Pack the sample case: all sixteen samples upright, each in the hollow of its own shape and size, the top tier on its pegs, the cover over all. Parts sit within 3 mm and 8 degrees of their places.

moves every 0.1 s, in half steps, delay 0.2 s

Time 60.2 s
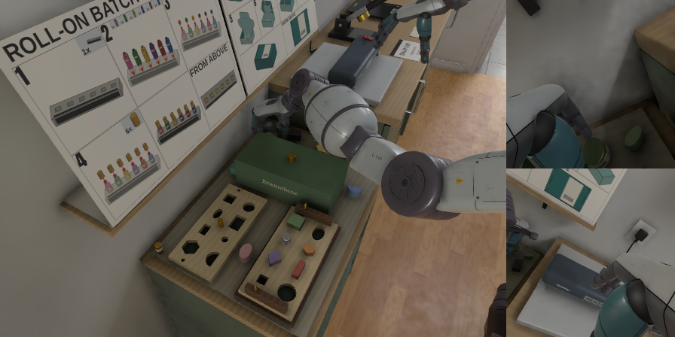C544 R607623500497600503423496563119t521486652i530630654m506630655e743546493 L509683479496600501593504463030t521478653i522409655m509445593e575618359

Lt500496500i500506500
Lt500496500i501506500
Lt500498499i500503499
Lt501495499i501505498m500500498
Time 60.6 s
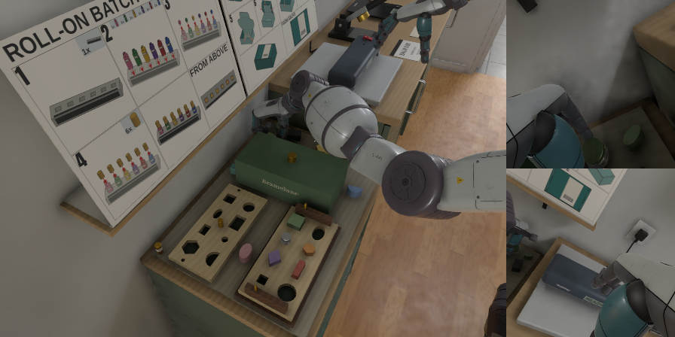C544 R608623500497600503423496563119t521486652i530630654m506630655e743546493 L509684479495600501593505463023t521474653i522415655m509445593e576618359

Lt501491498i501508497m500501496
Lt501490498i501509498
L500498500m500500496
Lm500500496
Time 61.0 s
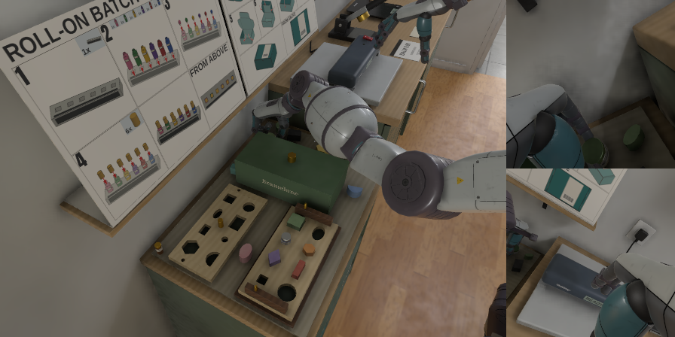C544 R608623500497600502423496563119t521486652i530630654m506630655e743546493 L509684479495600501593505463022t521473653i523417654m509446591e576618359

L500498500m500500496
Lt500492499m500500496
hold
Lm500500496
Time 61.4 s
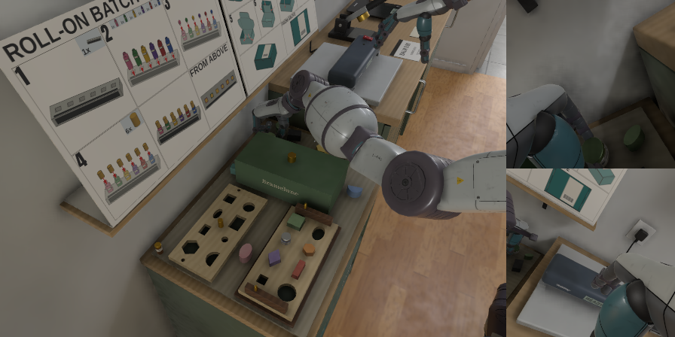C544 R608623500497600503423496563119t521486652i530630654m506630655e743546493 L509683479495600501593505463021t522472653i523416654m509446586e576618359

L500494500
L500486500m500500497
L500468497m500499498
L504448495
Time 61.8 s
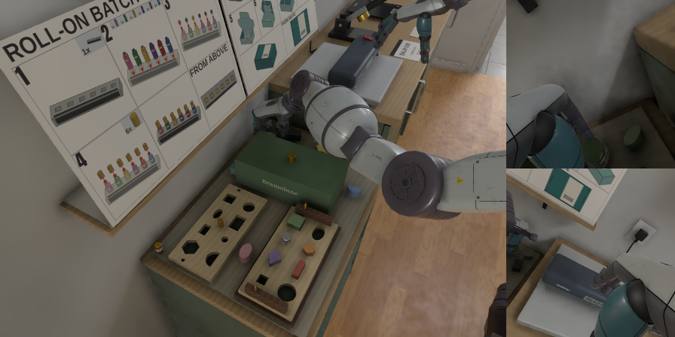C544 R608623500497600502423496563119t521486652i530630654m506630655e743546493 L509683479495600501593505463021t521473653i523417654m509446581e575618359

L512426482500502503500e480510465
L526412464501502504500e479522443
L542414445502502506500e484536426
L555424432503504508500e492542417
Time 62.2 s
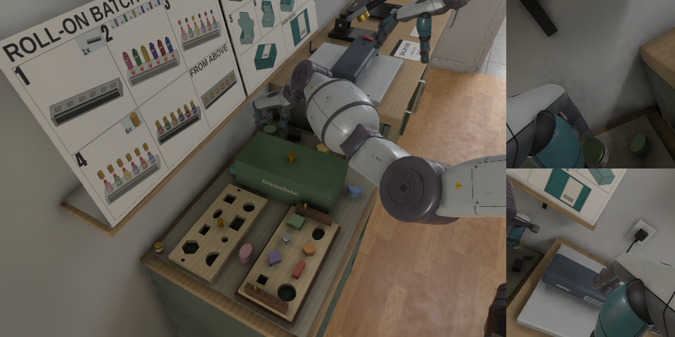C544 R607623500496600502423496563119t521486652i530630654m506630655e743546493 L510673478495600501593505463022t521473653i523417654m509445579e573619355

L562438422501504509500e498544411
L566446416503506510500e501542408
L561458413501506509500e500536407
L546466406499508506500e496528405
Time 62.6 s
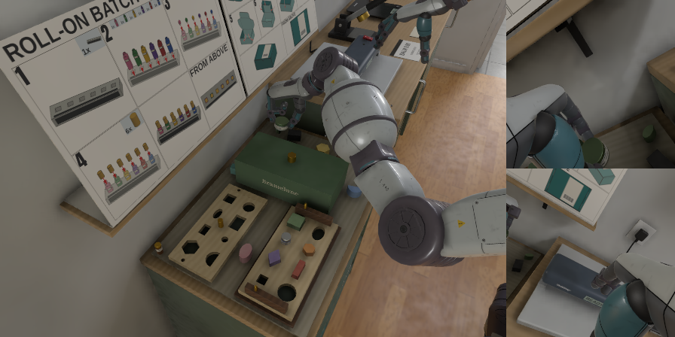C544 R607622500496600502423496563119t521486652i530630654m506630655e743546493 L520658465488599504591512461022t521473653i523417654m509445579e571627338

L524474399498506501500e490518404
L506488391499506498500e487512396
L491498384497504495500e487506389
L484504381e489500388
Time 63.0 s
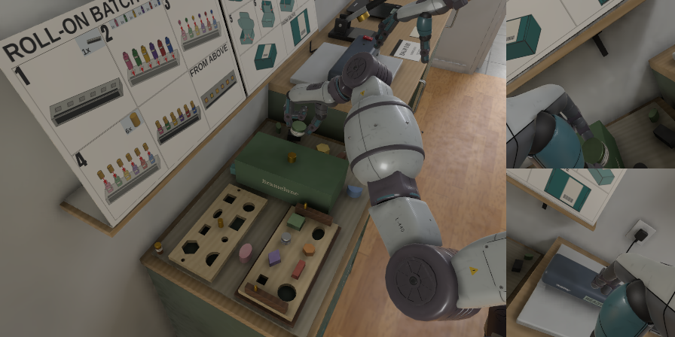C544 R608622500496600502423496563119t521486652i530630654m506630655e743546493 L530650447484598507588518457022t521473653i523417654m509445579e570633318

L481504383497502495500e490494389
L481508383497502495500e493492387
L482508385497502495500e495486386
L484510384497500495500e498480384
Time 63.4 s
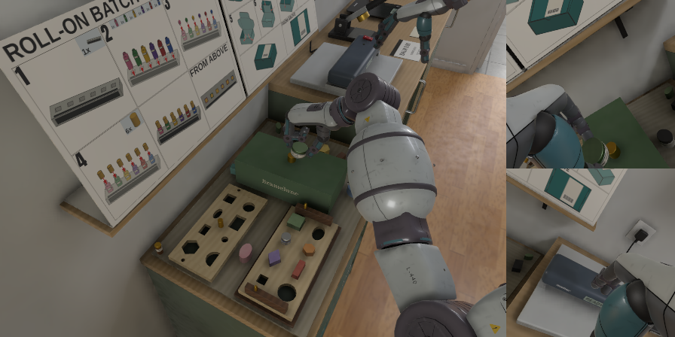C544 R607623500497600502423496563119t521486652i530630654m506630655e743546493 L527650423486599506588515455022t521473653i523417654m509445579e568634295

L484510384498500494500e501474384
L484514384498502494500e503468383
L483516387497502495500e505462383
L483516387497502495500e506454385
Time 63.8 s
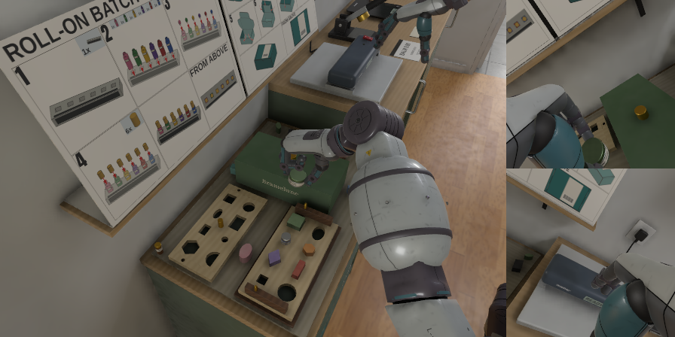C544 R607622500496600502423496563119t521486652i530630654m506630655e743546493 L524652400489599505588512454022t521473653i523417654m509445579e567630271

L482520388497500495500e510448387
L484528388497500495500e513442387
L484532391499500496500
L486538394499502496500
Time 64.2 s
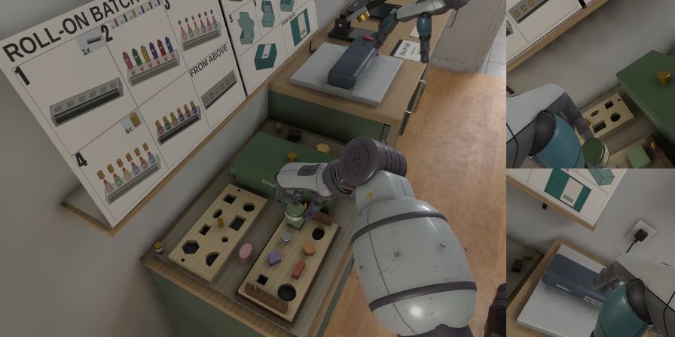C544 R608623500497600502423496563119t521486652i530630654m506630655e743546493 L520656376493600503588508453022t521473653i523417654m509445579e569621247

L486550402497502495500
L486562412
L488568432498500497500
L494568457e516488474
